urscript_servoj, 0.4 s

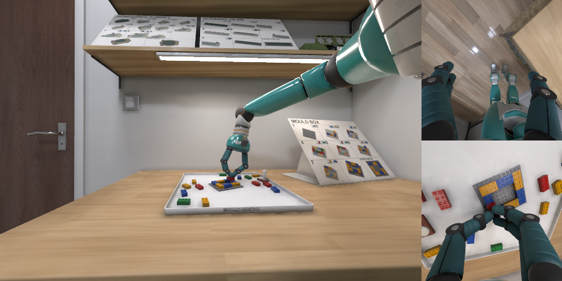R joints 99 108 -88 91 119 -68 -51, 465 -496 38, 9 22 -97, 62 75 23, 0, tips 0 -5 141, 12 8 143, -12 9 142. L joints 138 69 -85 103 -63 95 -26, 469 157 218, 0 0 -100, 0 -100 0, 126, tips 0 75 145, 12 -74 147, -12 -74 147. Torso joints 384. Base. Head -46 0. Camera 157 -63 161, 70 -72 0, -72 -70 0
servoj([1.7268, 1.8779, -1.5357, 1.5967, 2.0753, -1.1880, -0.8874]) # right
rq_move(255) # right
set_thumb([0.000, -0.005, 0.141]) # right
set_index([0.012, 0.008, 0.143]) # right
set_middle([-0.012, 0.009, 0.142]) # right
servoj([2.4026, 1.2116, -1.4753, 1.8047, -1.1053, 1.6578, -0.4511]) # left
rq_move(0) # left
set_thumb([0.000, 0.075, 0.145]) # left
set_index([0.012, -0.074, 0.147]) # left
set_middle([-0.012, -0.074, 0.147]) # left
set_torso([0.384])
set_base([0.000, 0.000, 0.0000])
set_head([-0.8002, -0.0014])

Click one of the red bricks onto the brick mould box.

servoj([1.7868, 1.8256, -1.4594, 1.6341, 1.8721, -1.3576, -0.7056]) # right
rq_move(224) # right
set_thumb([0.000, -0.017, 0.146]) # right
set_index([0.012, 0.015, 0.147]) # right
set_middle([-0.012, 0.016, 0.147]) # right
servoj([2.4041, 1.2098, -1.4748, 1.7996, -1.1049, 1.6603, -0.4534]) # left
set_base([0.000, 0.000, -0.0003])
set_head([-0.7981, -0.0013])
